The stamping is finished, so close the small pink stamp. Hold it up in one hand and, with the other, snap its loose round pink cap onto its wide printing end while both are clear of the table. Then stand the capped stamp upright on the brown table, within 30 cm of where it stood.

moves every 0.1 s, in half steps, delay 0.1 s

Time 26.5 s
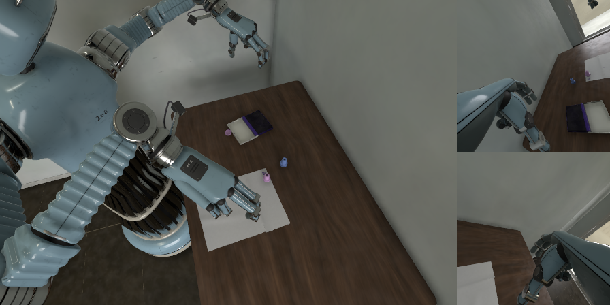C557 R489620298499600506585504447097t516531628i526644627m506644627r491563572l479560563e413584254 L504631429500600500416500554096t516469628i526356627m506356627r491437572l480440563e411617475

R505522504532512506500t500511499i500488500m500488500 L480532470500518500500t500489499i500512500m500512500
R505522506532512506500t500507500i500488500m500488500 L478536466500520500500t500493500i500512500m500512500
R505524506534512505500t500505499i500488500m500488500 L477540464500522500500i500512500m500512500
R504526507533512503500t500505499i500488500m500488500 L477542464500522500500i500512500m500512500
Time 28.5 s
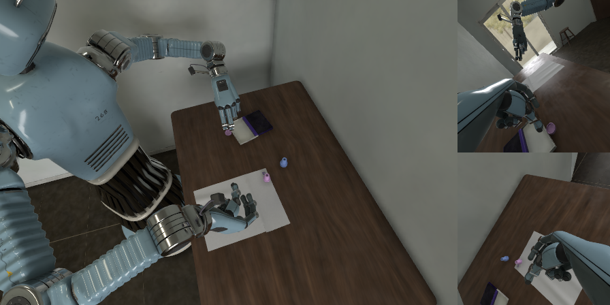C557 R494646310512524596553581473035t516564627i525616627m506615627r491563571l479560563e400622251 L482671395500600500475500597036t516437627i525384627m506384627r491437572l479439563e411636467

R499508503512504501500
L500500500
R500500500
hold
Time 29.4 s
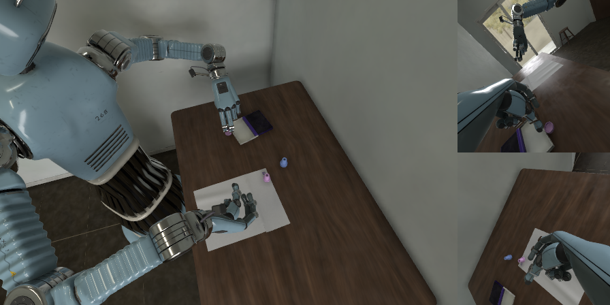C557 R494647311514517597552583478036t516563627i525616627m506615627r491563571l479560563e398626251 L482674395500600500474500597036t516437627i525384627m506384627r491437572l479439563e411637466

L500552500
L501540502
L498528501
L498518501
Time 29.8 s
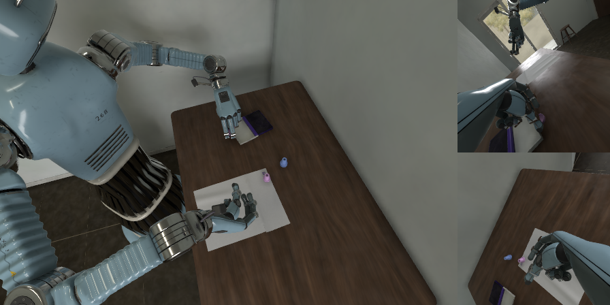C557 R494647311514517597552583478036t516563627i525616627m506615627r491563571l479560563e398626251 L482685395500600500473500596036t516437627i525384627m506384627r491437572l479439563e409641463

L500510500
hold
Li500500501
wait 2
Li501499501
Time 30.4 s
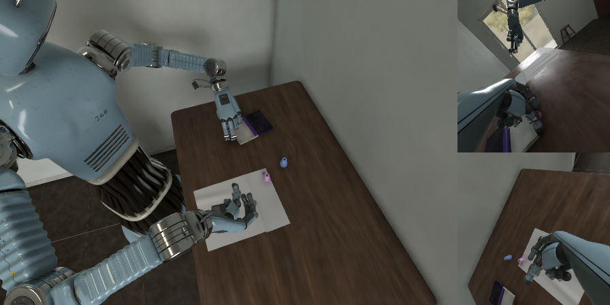C557 R494647311514517597552583478036t516563627i525616627m506615627r491563571l479560563e398626251 L482687394500600499473501596035t516437627i525385627m506384627r491437572l479439563e408642462

L500502500t500499500i501501502m500501501
Lt500495499i500505501m500505500
L498502501
Lt500495501i500505500m500505500
Lt500496500i500505500m500505500
Lt500496500i500505500m500505500
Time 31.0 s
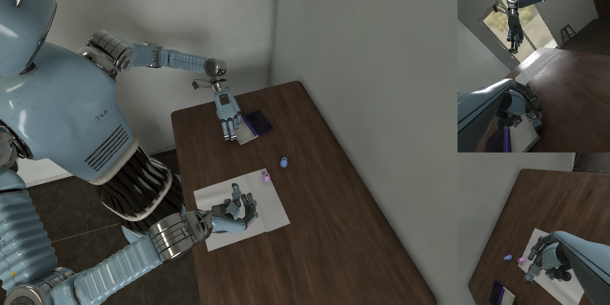C557 R494647311514517597552583478036t516563627i525616627m506615627r491563571l479560563e398626251 L482687394500600499473501596026t517432626i526389627m506389627r491437572l479439563e408642462

Lt500496499i500505500m500505500
Lt499499501i500505500m500499500
Lt499502501i500505500
Lt500501500i499500500m500501500
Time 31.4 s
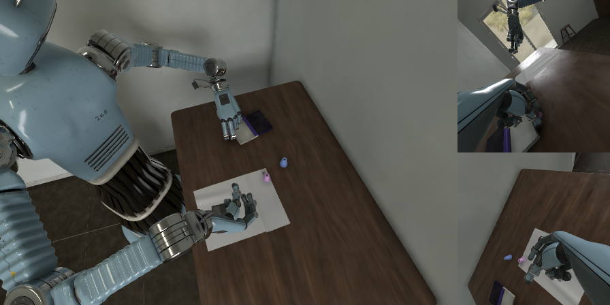C557 R494647311514517597552583478036t516563627i525616627m506615627r491563571l479560563e398626251 L482687394500600500473501596019t517429627i526394627m506393627r491437572l479439563e408642462

Lt500498499i499501500m500503500r500500498l501500499
Lt501495499i499501500m500504500r500501496l501500496
Li500503500m500503499
Lt501495499i500506499m500506499r500500496l501500496
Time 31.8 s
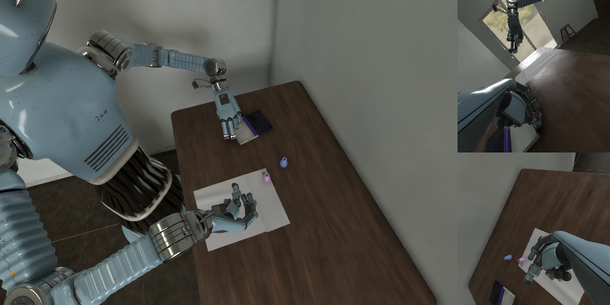C557 R494647311514517597552583478036t516563627i525616627m506615627r491563571l479560563e398626251 L482687395500600500473500596019t516430627i525394627m506393627r491438570l480439561e408642463

Lt501492497r500500496l501500497
R500500500 Lm500506499r500500496l501500497
Lr499500496l500500497
Lr499500496l500500497
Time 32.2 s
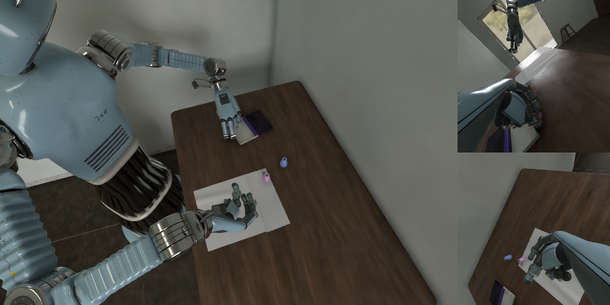C557 R494647311514517597552583478036t516563627i525616627m506615627r491563571l479560563e398626251 L482687395500600500473500596017t516429627i526397627m506394627r491438565l480439557e408642463

L495502498
L488498495r500499497l500499497
L484490490
L482486491
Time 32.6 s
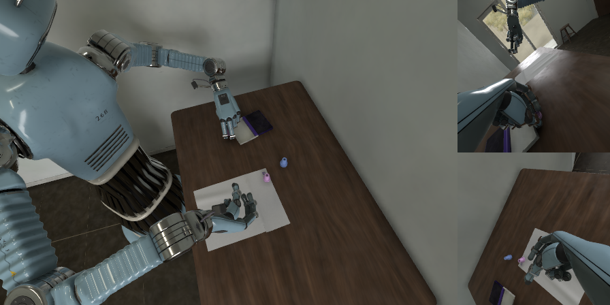C557 R494647311514517597552583478036t516563627i525616627m506615627r491563571l479560563e398626251 L481687394500600500473500596017t516429627i526397627m506394628r491439562l479439554e407642463

L488488495r499498498l500499498
hold
R500500500
Li499503500m500507498r499498499
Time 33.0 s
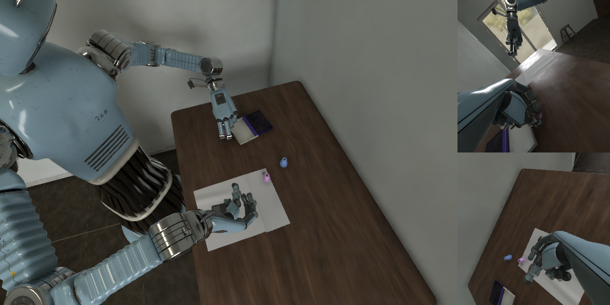C557 R494647311514517597552583478036t516563627i525616627m506615627r491563571l479560563e398626251 L479684393500600500473500596015t516428627i526397627m507394628r490437559l478437551e406641463

hold
R500500500504502500500 L499488498
R497504499511504504500 L500470496
R497508499520508503500 L506460481496496505500
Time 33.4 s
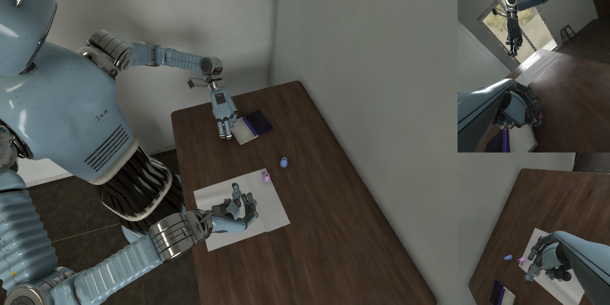C557 R495647311514516598552583479036t516563627i525616627m506615627r491563571l479560563e398626251 L479683393500600500473500596015t516428627i526398628m507394628r490435558l478437551e406641463

R497510499529510503500 L517458458489490510500
R497512499532512506500 L525454438486486512500
R497512499532512506500 L528452427484486513500
R496510500534512505500 L528452423482484514500
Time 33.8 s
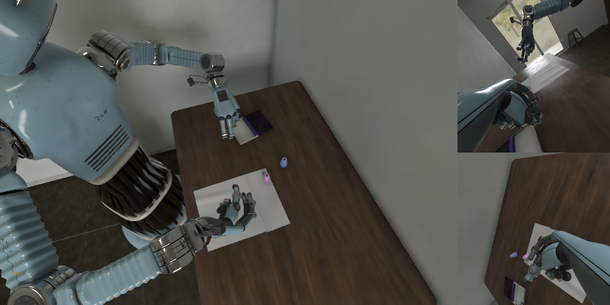C557 R494648311520501598548587490036t516563627i525616627m506615627r491563571l479560563e394632253 L481675386495600495468503595015t516428627i526398628m507394628r490435558l478437551e413641463

R496512500534512505500 L530452422480484514500
R496512500534512505500 L530450422480484513500
R496510500534512505500 L529452425481484512500
R495510503534512505500 L528452423482484514500
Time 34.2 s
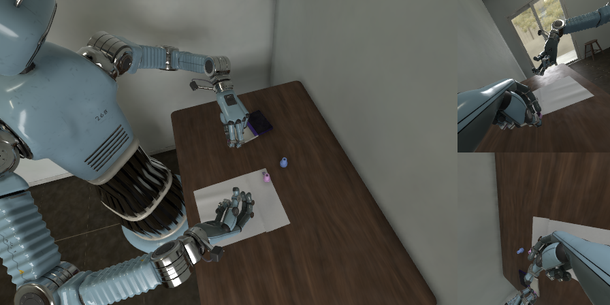C557 R494650311531474592544589511036t516563627i525616627m506615627r491563571l479560563e388640256 L487663366485597479455512588015t516428627i526398628m507394628r490435558l478437551e426645457

R497510504534512505500e479542529 L530452422480482514500
R496512502535512507500e478542531 L530452422480482513500
R496510502534512505500 L528452423480484513500e548528440
R496510505532512506500 L528452423481484512500e549528433
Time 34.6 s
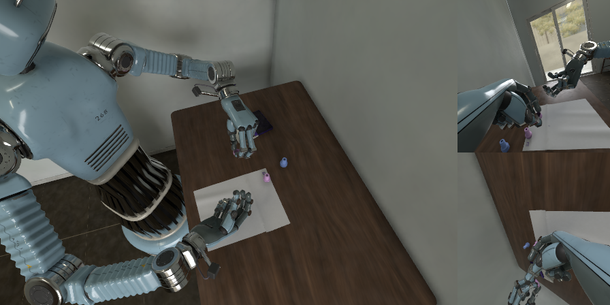C557 R494651311539455580543586528036t516563627i525616627m506615627r491563571l479560563e383649262 L493654350478591466444517581015t516428627i526398628m507394628r490435558l478437551e439649447

R496510505532512506500 L528454423482482514500
R496508505534512505500 L526454424482482514500
R496510505532512506500 L525456426481484512500
R497508504527510504500 L522464437485488510500
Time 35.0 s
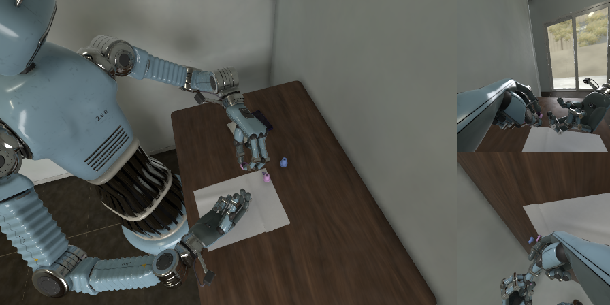C557 R493653311549437560543577547036t516563627i525616627m506615627r491563571l479560563e379656268 L499642331474582449431520569015t516428627i526398628m507394628r490435558l478437551e450654432

R499504503519506502500 L516474456488490508500
R498502501512504501500 L510484475493494504500
R498500501
R498500501 L499500498
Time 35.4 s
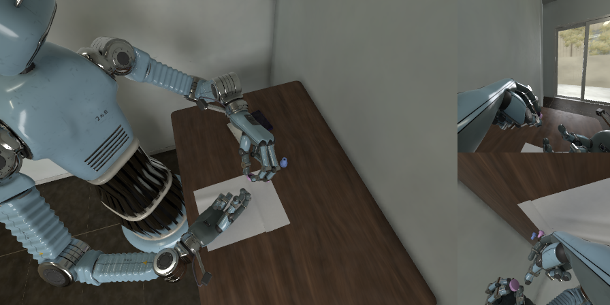C557 R493654311553429547544570556036t516563627i525616627m506615627r491563571l479560563e376661273 L503635320472576441425521563015t516428627i526398628m507394628r490435558l478437551e455655421

hold
hold
R505490504497504499500
R513476512495510498500
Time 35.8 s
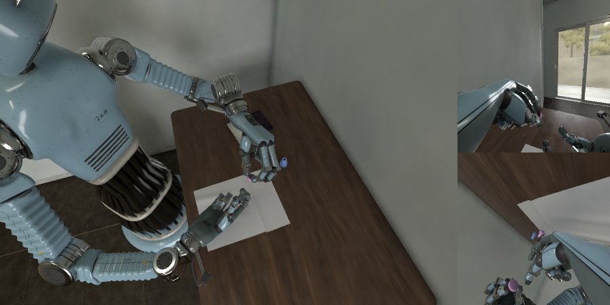C557 R493654311553429546544570556036t516563627i525616627m506615627r491563571l479560563e376661274 L503635320473576441425522562015t516428627i526398628m507394628r490435558l478437551e455656421

R518464518492514497500
R522458520492516497500
R519458520494512496500
R516464514
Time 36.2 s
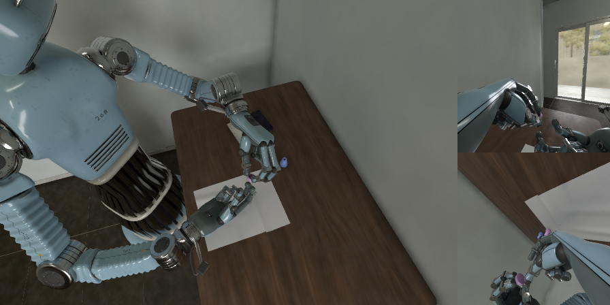C557 R497647314557431545550572548036t516563627i525616627m506615627r491563571l479560563e377659271 L503635320473576441425522562015t516428627i526398628m507394628r490435558l478437551e455656421

R512474510
R508482507
R505490504
hold
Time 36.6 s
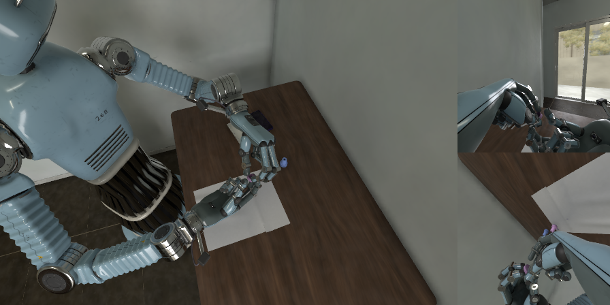C557 R500641316557431544552572546036t516563627i525616627m506615627r491563571l479560563e380657269 L503635320473576441425522562015t516428627i526398628m507394628r490435558l478437551e455656421

hold
Rt500501500i500499500m500499500
Rt500505499i500495500m500495500
hold
Rt500505501i500495500m500495500
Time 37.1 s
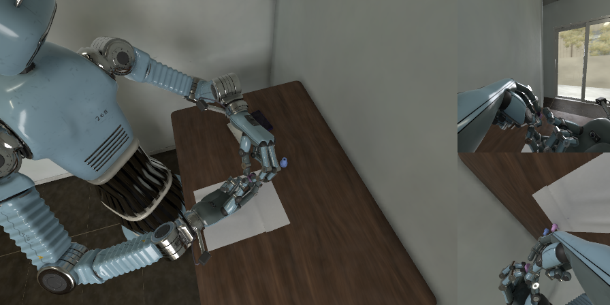C557 R501640317557431544552572546031t516566626i526613627m506613627r491563571l479560563e381656269 L503635320473576441425522562015t516428627i526398628m507394628r490435558l478437551e455656421

Rt500504501i500495500m500495500
Rt500504500i500495500m500495500
Rt500502501i500495500m500495500
Rt500499500i500495500m500495500
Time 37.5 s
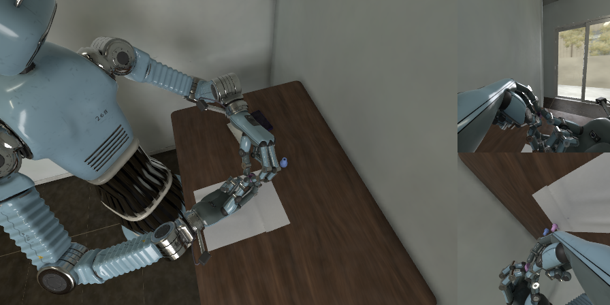C557 R501640317557431544552572546020t516570627i526607627m506606627r491563571l479560563e381656269 L503635320473576441425522562015t516428627i526398628m507394628r490435558l478437551e455656421

Rt500499500i500500501m501500500
Rt500502499i500501500l501500499
Rt500506499i500500499m500499499r499500497l501500497
Rt500506499i499498499r500499496l501500496
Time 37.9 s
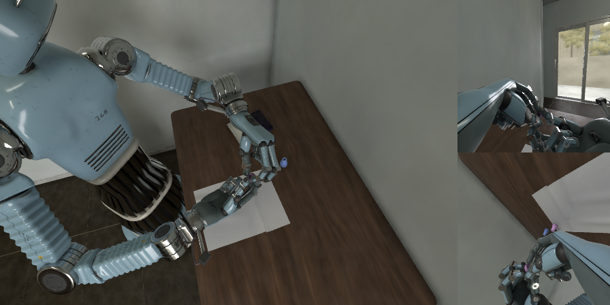C557 R500640317557431544552572546020t516570628i526606628m507606627r491562571l480560562e381656269 L503635320473576441425522562015t516428627i526398628m507394628r490435558l478437551e455656421

Rm499497499
Rt500506498i500494500m500493499r500500496l501500496
Rt500507497r499500496
Rr499500496l501500497
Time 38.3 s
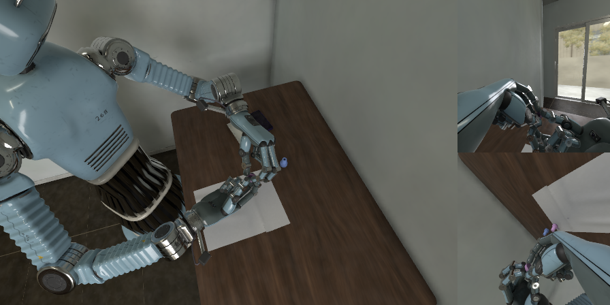C557 R500640317557431544552572546018t516572628i525605627m507606627r491562567l480560558e381656269 L503635320473576441425522562015t516428627i525398628m507394628r490435558l478437551e455656421

Rt501507497r499500496l500500497
Rr500500496l500500497 Lm500506498
Ri499496499m499493497l500500497 Lt500497499i500501500m500503499
Rr500501498l500501497 Lt500501500i500498501m500501500
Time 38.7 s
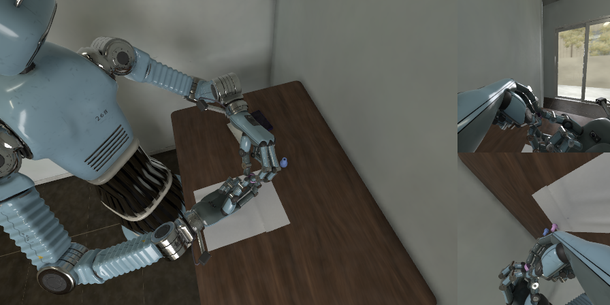C557 R500640317557431544552572546016t516572627i526604627m507605628r491561561l479561554e381656269 L503635320473576441425522562014t516427626i525400627m507393628r490435558l478437551e455656421

Rt500505499i499497500m500494498r499502498 Lt500503500i500495501m500498500
Rl500501498 Lt500504502i500493500m500496500
R501498502m500495498r499502499l501501499 Lt500509500i501487500m500488499r500502503l501501503
Ri499497499r500502499 Lt500506500i500487499r500501505
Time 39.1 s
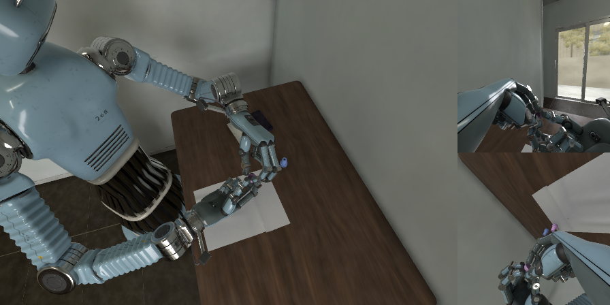C557 R501640317557431544552572546016t516572627i526604628m507605628r490563559l478562551e381656269 L503635320473576441425522562022t516431628i525394628m507390628r490435558l478437551e455656421

Lt500504500i500492500m500496499r501503507l502502507
Lt500503500r500500508l502503506
Lt501499499r501500506l501501506
Lt501499498m500501500r500499505l501499505
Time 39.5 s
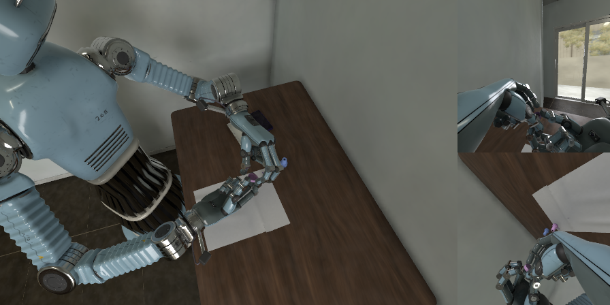C557 R501640317557431544552572546016t516572627i526604628m507605628r491564558l479563551e381656269 L503635320473576441425522562038t516439628i525384628m507383627r491438567l479440558e455656421

Ll501500502
Lr499500503l501499502
hold
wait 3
R497502499 L505490504
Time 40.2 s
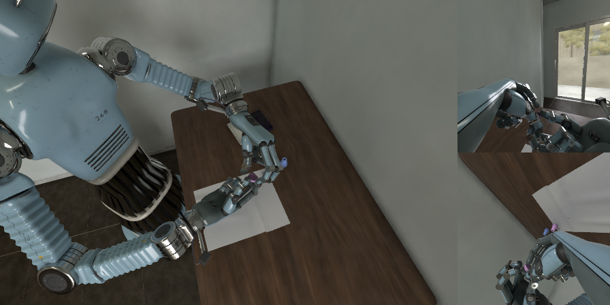C557 R501640317557431544552572546016t516572627i526604628m507605628r491564558l479563551e381656269 L503635320473576441425522562037t516438627i525384628m507384627r490437571l479439563e455656421

R494508496 L514476513
R493512495 L519488520509498495500
R494514492502500499500 L520518526521498492500
R495516491503496501500 L517544529528498488500
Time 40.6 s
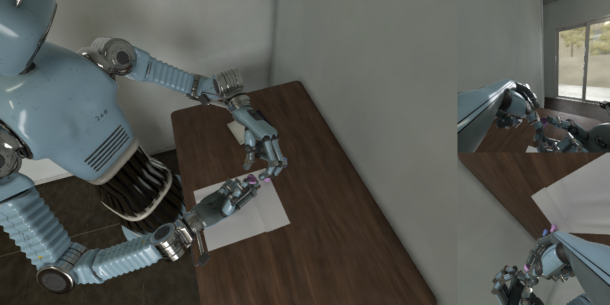C557 R500641316557431544552572546016t516572627i526604628m507605628r491564558l479563551e380657270 L505632321473576441425522562037t516437627i525384628m507384627r490437572l479439563e458653422

R499516489504494503500 L515558530531498486500
R503516487504492503500 L515562529532498488500
R504516487504490503500 L515564529534496487500
R504514487505490502500t500506498i499496499 L515564529533496485500
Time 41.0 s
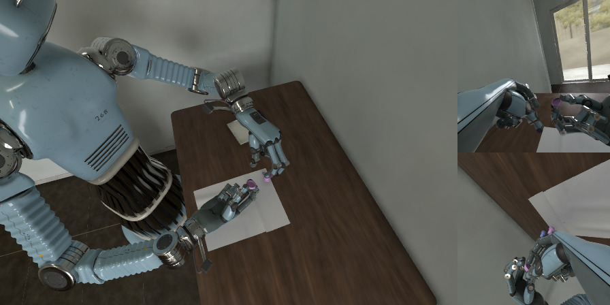C557 R499645314556430545549571550016t516572627i526604628m507605628r491564558l479563551e380658271 L510645329483591461426514565037t516437627i525384628m507384627r490437572l479439563e458650428

R504510489505492502500t500507497m500494498r499501499 L515564529533498485500
R501508493503494501500 L515562529534498487500
R502506495503496501500 L514560527532498488500
L512550523526498489500
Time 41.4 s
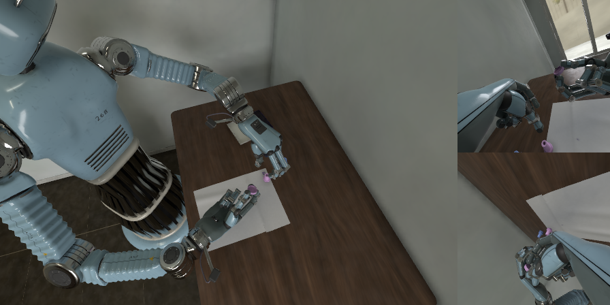C557 R500648311554429546545570555016t516572627i526604628m507605628r490564558l479563551e382658272 L513658336492598482425506566037t516437627i525384628m507384627r490437572l479439563e458648431

R500500500500498500500t501507498 L508536516519498493500
L503520510511500495500
L499508503504500498500
L500500500
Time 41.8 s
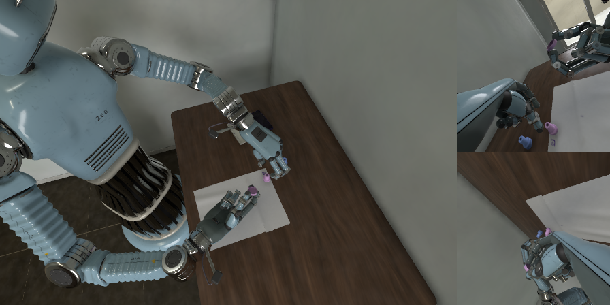C557 R500648311553429546544570557016t516572627i526604628m507605628r490565558l478563551e383658272 L516669341500600500425500566037t516437627i525384628m507384627r490437572l479439563e458648431

hold
hold
L498514501
L498534501
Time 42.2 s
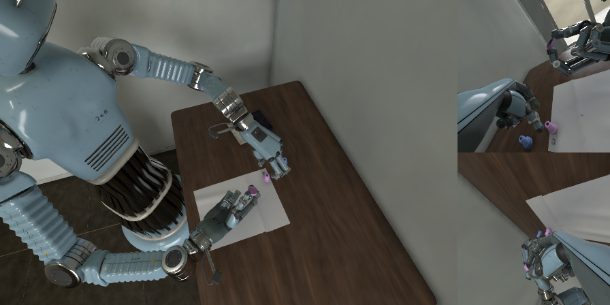C557 R500648311553429546544570557016t516572627i526604628m507605628r490565558l478563551e383658272 L516669341500600500425500566037t516437627i525384628m507384627r490437572l479439563e458648431

L498550501
L500556500
L500548500
L498534501
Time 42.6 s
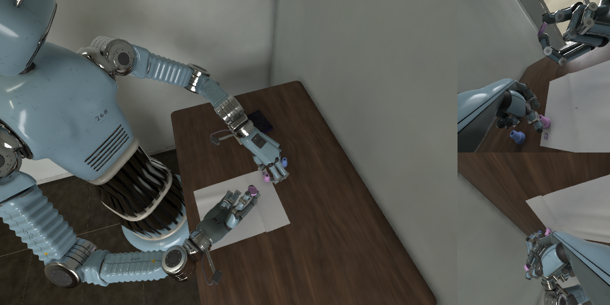C557 R500648311553429546544570557016t516572627i526604628m507605628r490565558l478563551e383658272 L516679341500600500425500566037t516437627i525384628m507384627r490437572l479439563e454651431

L498520501
hold
hold
Lt500499500i500501500m500501500
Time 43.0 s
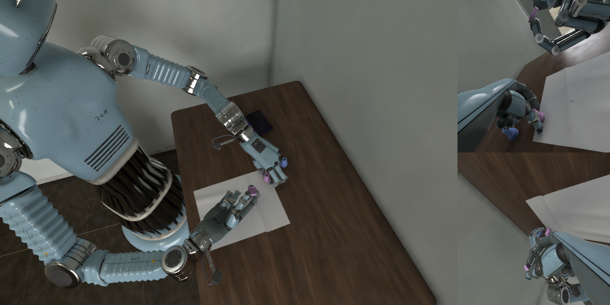C557 R500648311553429546544570557016t516572627i526604628m507605628r490565558l478563551e383658272 L516684341500600500425500566037t516437627i525384628m507384627r490437572l479439563e452653431

Lt500496499i500505500m500505500
hold
Lt500496500i500505500m500505500
Lt500496502i500505500m500505500
Lt500495500i500505500m500505500
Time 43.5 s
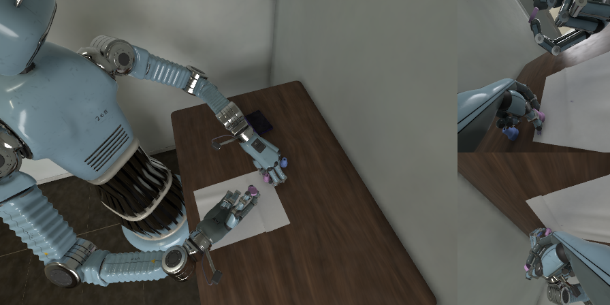C557 R500648311553429546544570557016t516572627i526604628m507605628r490565558l478563551e383658272 L516684341500600500425500566028t516433626i525389628m507389627r490437572l479439563e452653431

Lt500494499i500505500m500505500
Li500505500m500505500
Li500505500m500505500
Li500505500m500505500
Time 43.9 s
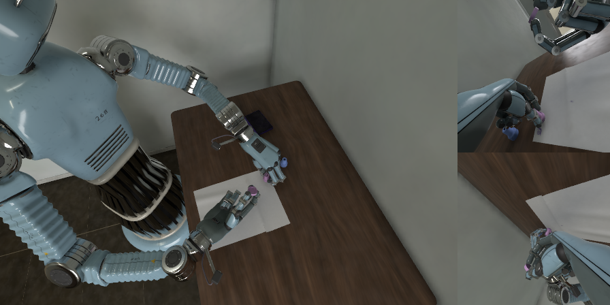C557 R500648311553429546544570557016t516572627i526604628m507605628r490565558l478563551e383658272 L516684341500600500425500566015t517427626i525395628m507395627r490437572l479439563e452653431

Li500505500m500505500
Lt499504501i500500499m500500499
Lt500498500i499502499m500502499r500500498l501500498
Lt500491498i499504498m499504498r500500496l501500496
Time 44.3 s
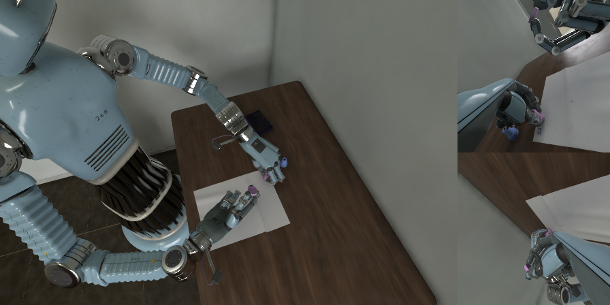C557 R500648311553429546544570557016t516572627i526604628m507605628r490565558l478563551e383658272 L516684341500600500425500566011t516427627i526399628m507399627r490437572l479439563e452653431

Lt501486496i499511498m499511498
Lt501487493m499511497r500500496l501500496
Lr500500496l501500497
Li498507498r500500496l501500497
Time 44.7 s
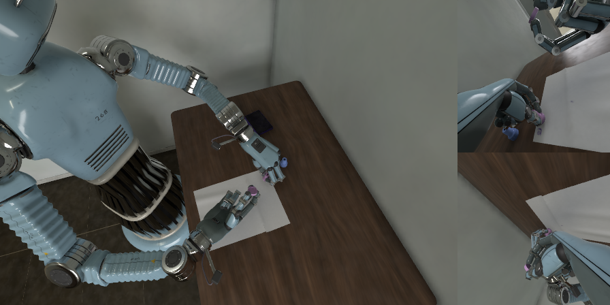C557 R500648311553429546544570557016t516572627i526604628m507605628r490565558l478563551e383658272 L516683341500600500425500566007t516425627i526402627m506400627r490437568l479439559e452653431

Lt501489495r500500496l500500497
Lr500500496l500500497
R500500500 L500488500
R500502500 L499470498r499499497l500499497
